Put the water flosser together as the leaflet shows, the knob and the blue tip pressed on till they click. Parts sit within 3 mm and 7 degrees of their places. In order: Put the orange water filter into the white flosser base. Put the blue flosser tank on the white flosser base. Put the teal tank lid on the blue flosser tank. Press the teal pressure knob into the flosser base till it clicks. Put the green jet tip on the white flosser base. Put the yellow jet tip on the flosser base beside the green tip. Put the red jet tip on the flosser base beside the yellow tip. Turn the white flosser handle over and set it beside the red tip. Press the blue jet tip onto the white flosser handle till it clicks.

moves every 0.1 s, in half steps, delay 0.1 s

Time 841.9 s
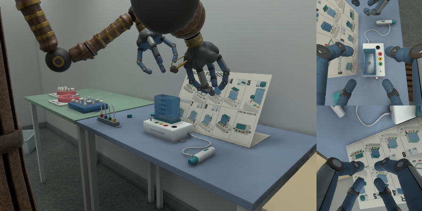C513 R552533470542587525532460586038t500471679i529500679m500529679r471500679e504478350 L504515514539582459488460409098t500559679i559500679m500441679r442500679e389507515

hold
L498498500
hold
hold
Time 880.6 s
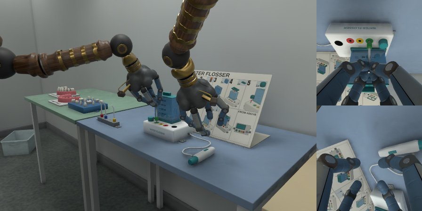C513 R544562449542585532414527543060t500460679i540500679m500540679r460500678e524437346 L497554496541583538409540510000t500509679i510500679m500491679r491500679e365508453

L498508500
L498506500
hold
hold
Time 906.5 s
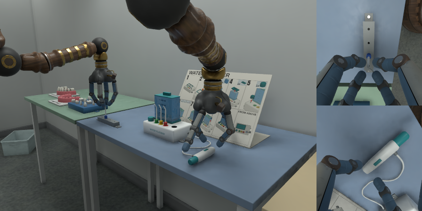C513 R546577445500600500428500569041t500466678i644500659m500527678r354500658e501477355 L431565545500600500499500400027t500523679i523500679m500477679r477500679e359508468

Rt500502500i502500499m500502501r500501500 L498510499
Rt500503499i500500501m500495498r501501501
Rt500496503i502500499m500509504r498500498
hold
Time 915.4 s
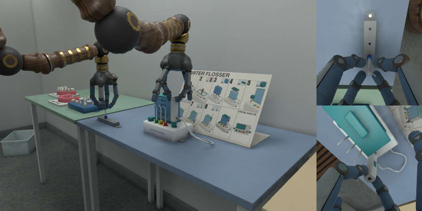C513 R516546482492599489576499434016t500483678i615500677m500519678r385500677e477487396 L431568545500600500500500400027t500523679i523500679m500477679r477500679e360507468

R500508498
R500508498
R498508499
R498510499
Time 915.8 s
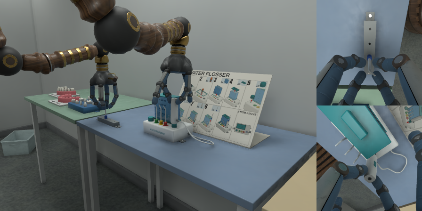C513 R516549482491599489576499434016t500483678i615500677m500519678r385500677e476488396 L431568545500600500500500400027t500523679i523500679m500477679r477500679e360507468

R499510496
R499508496
R498508499
R498506499
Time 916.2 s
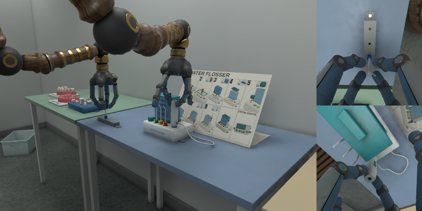C513 R516551482492599489576499434016t500483678i615500677m500519678r385500677e476488396 L431568545500600500500500400027t500523679i523500679m500477679r477500679e360507468

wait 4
R500498498
hold
hold
Rt500507497m500490495
Rt500502499m500497499
Rt500499500m500501500
R499500496t500499500m500501500
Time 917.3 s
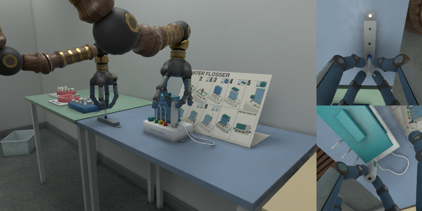C513 R516552482492599489576499434017t500482678i615500677m500519678r385500677e476488396 L431568545500600500500500400027t500523679i523500679m500477679r477500679e360507468

Rt500498499m500502499
Rt500498500m500502500
Rt500492500i507500497m500507500r493500497
Rt500491501i517500491m500508501r481500490
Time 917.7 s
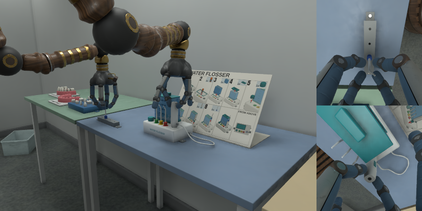C513 R516552482492599489576499434022t500480678i615500677m500522678r385500677e476488396 L431568545500600500500500400027t500523679i523500679m500477679r477500679e360507468

Ri521500488m500506501r480500489
Ri520500487r482500488
Ri515500489r487500490
Ri510500492m500501500r490500492
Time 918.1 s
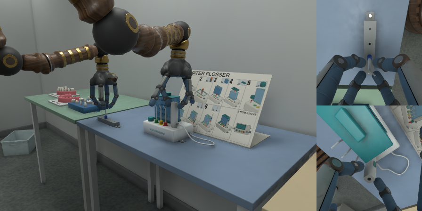C513 R516552482492599489576499434037t500471679i632500668m500528679r367500668e476488396 L431568545500600500500500400027t500523679i523500679m500477679r477500679e360507468

Ri506500495r493500494
hold
hold
R500482500r499500499 L500510498
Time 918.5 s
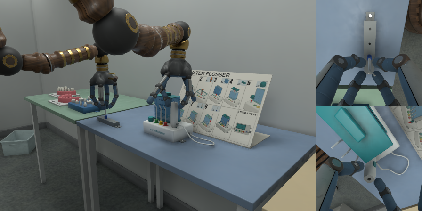C513 R516552482492599489576499434038t500471679i645500658m500529679r355500658e476488396 L431568545500600500500500400027t500523679i523500679m500477679r477500679e360507468

R502468501 L500526498
R502460500501500498500 L500542498
R503458495505498495500t500497500m500503500 L498550499
R507460478514496484500t500494500i500500499m500505500 L498542499
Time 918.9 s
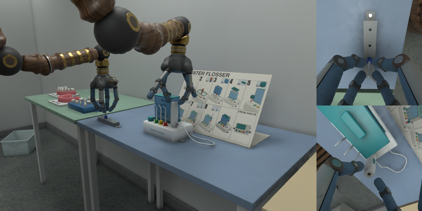C513 R517547483492599490576499435038t500471679i646500658m500529679r355500658e476488396 L431573545500600500500500400027t500523679i523500679m500477679r477500679e360507468

R507466457522496474500m500505500e466550424 L498526499t500498500i498500500m500503500r503500500
R507470440527494468500i501500499 L499510496t500496500i495500500m500505500r505500500
R509470432528492466500 Lt500496500
R511470423526490466500 Lt500496500i495500500m500506500r505500500
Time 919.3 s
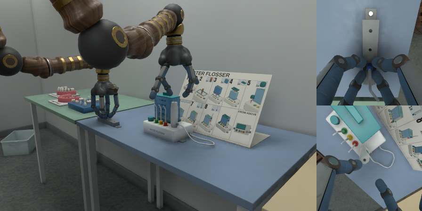C513 R520539475510599505577496437049t500465679i645500658m500534679r354500658e468498381 L431580545500600500500500400023t500521679i521500679m500478679r479500679e360507468

R516470417523490467500 L498498500500500502500t500496500i495500500m500506500r505500500
R520468408518490473500 Lt500496500i495500500m500506500r505500500
R524468399511490479500 Lt500496501i495500500m500506500r506500500
R526470394502490485500 Lt500498499i496500498m500504498r504500498
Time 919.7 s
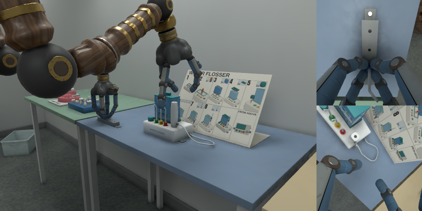C513 R524532458531592525580489441050t500465679i646500657m500535679r354500658e444510365 L431580545500600500500500400013t500517679i516500679m500484680r484500679e360507469

R527472390494490491500 Lt500487492i480500487m500520487r520500487
R529476389488490495500 Lt500477483i466500474m500534474r534500474
R528480392486490493500 Lt500472480i460500467m499540467r540500467
R524484401487492489500 Li461500468r539500468
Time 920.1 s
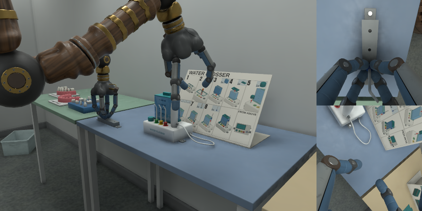C513 R531525434536589527584482449050t500465679i646500657m500535679r354500658e431512361 L431580545499600500500500400008t500515678i514500678m501487679r486500679e360507469

R519492413488494486500 Lt500474482i461500469
R514502434493496487500
R507508461496498491500 Lt500474481
R501508481
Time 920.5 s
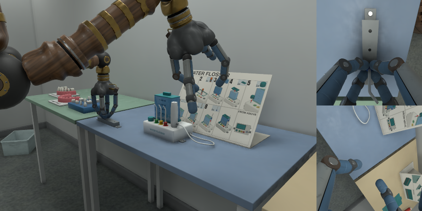C513 R536523416542588523584471455050t500465679i646500657m500535679r354500658e424513360 L431580545499600500500500400008t500514678i514500678m500487678r487500678e360507469

hold
hold
hold
L498482499
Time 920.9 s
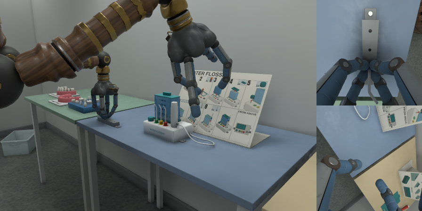C513 R536525413544587522584469455050t500465679i646500657m500535679r354500658e422513361 L431580545499600500500500400007t500514677i514500678m500487678r487500678e360507469

L499464496
L508454492500508500500
L519450485500520500500
L535450475500538500500
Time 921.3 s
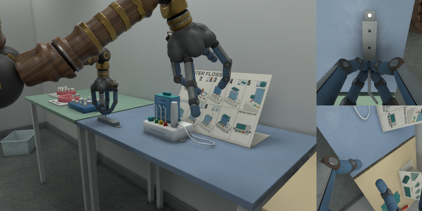C513 R536524413544587522584469455050t500465679i646500657m500535679r354500658e422513361 L432574544500600500497500400007t500514677i514500678m500487678r487500678e360507468

L546452463500550500500
L553454457500556500500
L555460455498560500500
L556464455498562500500
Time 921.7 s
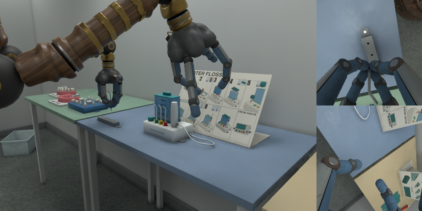C513 R536525413544587522584469455050t500465679i646500657m500535679r354500658e422513361 L442563537500600501463500407007t500514677i514500678m500487678r487500678e363506469

L555466457500560500500
L555468457500560498500
L556472455498562500500
L557472456500562500500
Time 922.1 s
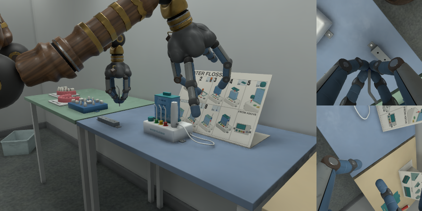C513 R536525413544587522584469455050t500465679i646500657m500535679r354500658e422513361 L454556528500600500424500434007t500514677i514500678m500487678r487500678e369504471

L557474456500560500500
L556474455500560498500
L556476455500562498500
L555476457500562500500
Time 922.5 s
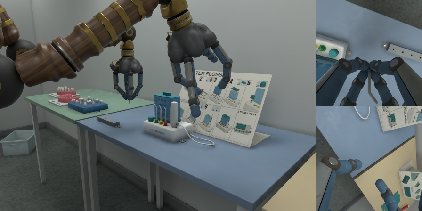C513 R536525413544587522584469455050t500465679i646500657m500535679r354500658e422513361 L468551518500600501403500477007t500514677i514500678m500487678r487500678e376501473

L555478455498562500500
L556478455500562500500
L556478455500560498500
L557480456500560498500
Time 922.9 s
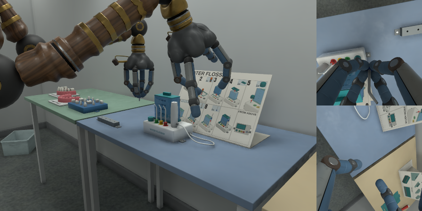C513 R536525413544587522584469455050t500465679i646500657m500535679r354500658e422513361 L481546508499600501403499525007t500514677i514500678m500487678r487500678e384496476

L555482455500562500500
L555482455500562500500
L557482456500562498500
L557482456500562498500
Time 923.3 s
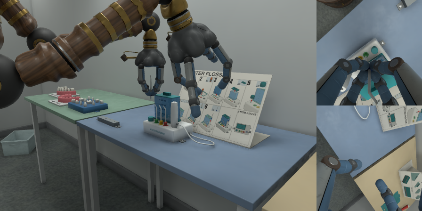C513 R537525413544587522584469455050t500465679i646500657m500535679r354500658e422513361 L494542498499600501425499566007t500514677i514500678m500487678r487500678e393490478

L555484455500562500500
L555486455500562500500
L555486457500560498500
L548490463500554498500
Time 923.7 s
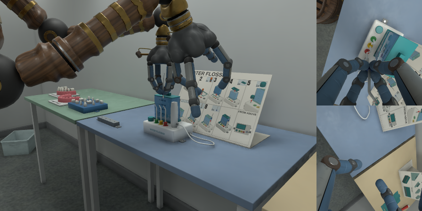C513 R537525413544587522584469455050t500465679i646500657m500535679r354500658e421513361 L507539489499600502465498594007t500514677i514500678m500487678r487500678e404481479

L538496470500544498500
L522504480500528498500
L508508490500512498500
L501506498500504498500
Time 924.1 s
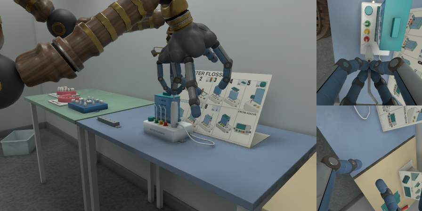C513 R537525413544587522584469455050t500465679i646500657m500535679r354500658e421513361 L516539482499600502498498600007t500514677i514500678m500487678r487500678e412475478

hold
hold
hold
L494500501498500500500
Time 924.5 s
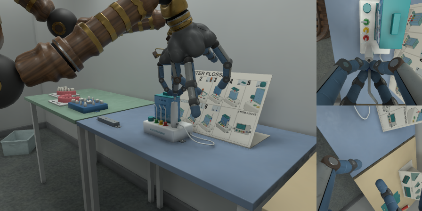C513 R536525413544587522584469455050t500465679i646500657m500535679r354500658e421513361 L517540481500600501500499600007t500514677i514500678m500487678r487500678e412474478

L492504502496500499500
L494506501
L494508501
L496508499
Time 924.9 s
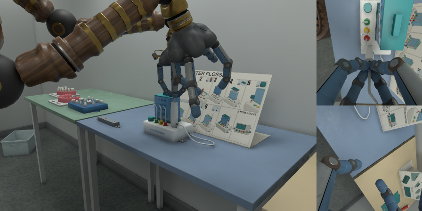C513 R537525413544587522584469455050t500465679i646500657m500535679r354500658e421513361 L517541482500600500499500600007t500514677i514500678m500487678r487500678e412475478

L498508499
L498508499
L496506501
Lt500475482m500539468r538501469
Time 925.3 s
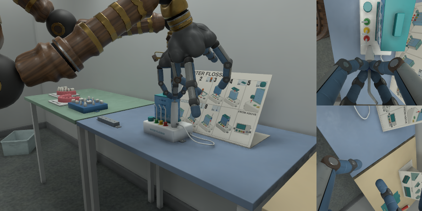C513 R537525413544587522584469455050t500465679i646500657m500535679r354500658e421513361 L517543481501600500499500600007t500514677i514500678m500487678r487499678e412475478

hold
hold
L496508499498502500500
L496514499
L494518500
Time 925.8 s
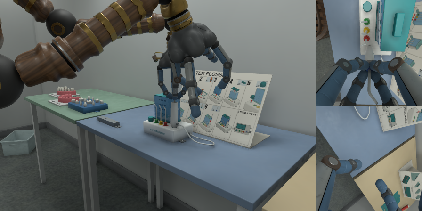C513 R536525413544587522584469455050t500465679i646500657m500535679r354500658e421513361 L517544482501600499500501600007t500514677i514500678m501487678r487500678e412475478

L494522500
L496522501500502502500
L494526500
L494530500498502500500
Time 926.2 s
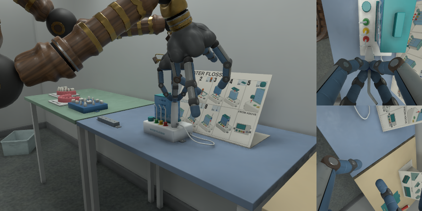C513 R536524413544587522584469455050t500465679i646500657m500535679r354500658e422513361 L517545482500600499501501600007t500514677i514500678m501487678r487500678e412474478

L494532500
L494526500
hold
hold
L491518498
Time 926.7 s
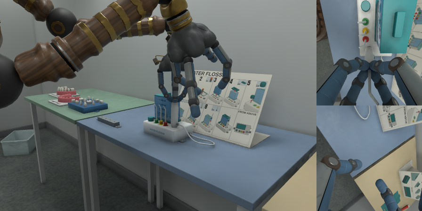C513 R536525413544587522584469455050t500465679i646500657m500535679r354500658e422513361 L517546482501600499502501600007t500514677i514500678m501487678r487500678e412474478

L491512498
L492506500499500502500
L492502502496500501500
L494500501
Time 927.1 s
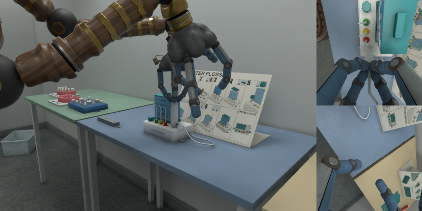C513 R537525413544587522584469455050t500465679i646500657m500535679r354500658e422513361 L517546482500600498502502600007t500514677i514500678m501487678r487500678e412475478

Lt500480487i470500478m500530478r530500478
Lt500493496i489500494m500511494r511500494
Lt500501500i501500500m500499500r499500500
Lt500501500
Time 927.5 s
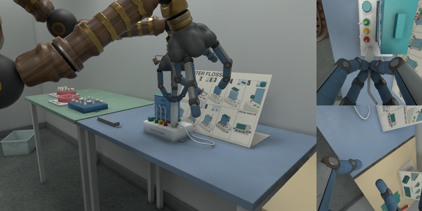C513 R536525413544587522584469455050t500465679i646500657m500535679r354500658e422513361 L516546482500600497502503600009t500515678i515500678m501486678r486500678e412475478

Lt500502500i501500500m500499500r499500500
Lt500502499i501500499m500499499r498500499
Lt500506500i506500500m500493500r493500500
Lt500510501i510500500m500489500r490500500
Lt500507501
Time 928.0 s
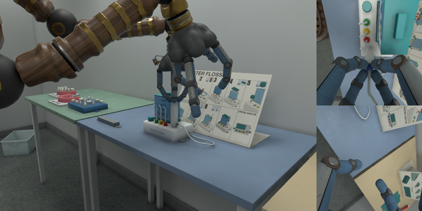C513 R537525413544587522584469455050t500465679i646500657m500535679r354500658e422513361 L516547482500600497502503600019t500520677i519500678m501482678r481500678e412475478

Lt500503501i505500501m500495501r495500501
L496494501t500502501i504500501m499496501r496500501
L496480501t500507500i508500500m499492500r492500500
L498460500t500511500i511500500m500488500r489500500
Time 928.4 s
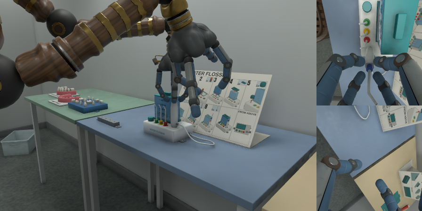C513 R537525413544587522584469455050t500465679i646500657m500535679r354500658e421513361 L516546482500600497502503600033t500527679i526500679m500474679r474500679e412475478

L498430500m500490500
L496408499
L496412499i503500500
L492434502501500498500i499500500m500501500r500501500
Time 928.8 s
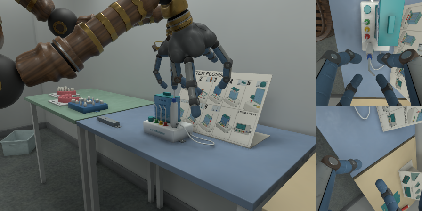C513 R537525413544587522584469455050t500465679i646500657m500535679r354500658e421513361 L516530482501600497502503600054t500537679i536500679m500463679r464500679e412474480

L475460508505500488500t500495498i492500497m500508497r507500497
L455480516511498477500t500498500i498500500m500502500r502500500
L435494521515496469500t500494498i492500497m500509497r509500497
L425500523516496467500t500501501i503500501m500498501r498500501
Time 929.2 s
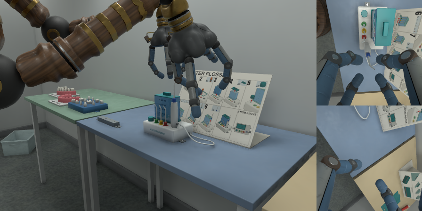C513 R537525413544587522584469455050t500465679i646500657m500535679r354500658e421513361 L511522485513599503501497600047t500534678i532500678m500467678r467500678e404480482

L420504527514496467500r498500501
L415506530511496472500i504500502
L411510533510494475500
L401514540507494480500
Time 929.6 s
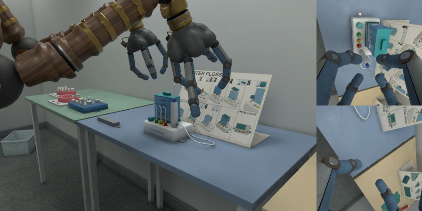C513 R536524413544587522584469455050t500465679i646500657m500535679r354500658e421513361 L494522492536592514495487599049t500535679i534500678m500466678r466500678e377499477

L388518545503494487500
L382522547502494493500
L382526549502492500500
L384528546501492504500
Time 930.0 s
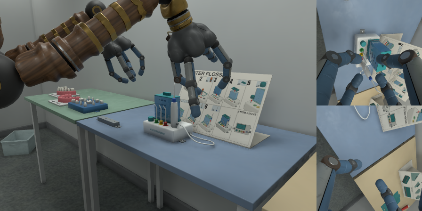C513 R536524413544587522584469455050t500465679i646500657m500535679r354500658e422513361 L470526502544588518490485598049t500535679i535500679m500466678r466500678e354510460

L386532548503492505500
L396536543507492504500
L408536536509492504500
L432532524509492502500
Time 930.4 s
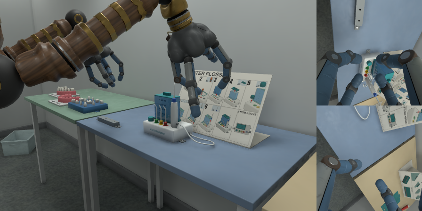C513 R536525413544587522584469455050t500465679i646500657m500535679r354500658e422513361 L449532511541589522485483597049t500535679i535500679m500466678r466500678e341513442

L460526512
L483514506504498501500
L495504503
hold
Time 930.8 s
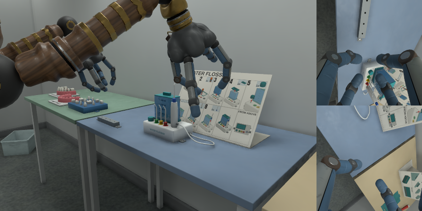C513 R536525413544587522584469455050t500465679i646500657m500535679r354500658e422513361 L439538515540588527482479596049t500535679i535500679m500466678r466500678e336512433

hold
R498498499
hold
L498500499
